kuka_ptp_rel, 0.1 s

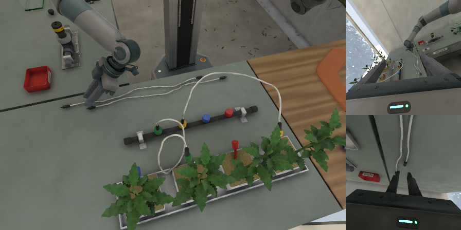R joints 82 66 -103 99 -132 99 -50, 545 -647 59, -2 -71 -71, 100 -3 0, 27. L joints 45 26 -16 114 -79 74 -43, 563 40 356, 6 -98 -19, -95 0 -31, 128. Torso joints 732. Camera 1051 -488 676, -47 17 -87, 33 94 1

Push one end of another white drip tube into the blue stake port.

R: PTP_REL {A1 -0.54, A2 -0.27, A3 -0.04, A4 -0.52, A5 0.00, A6 -0.56, A7 0.50}
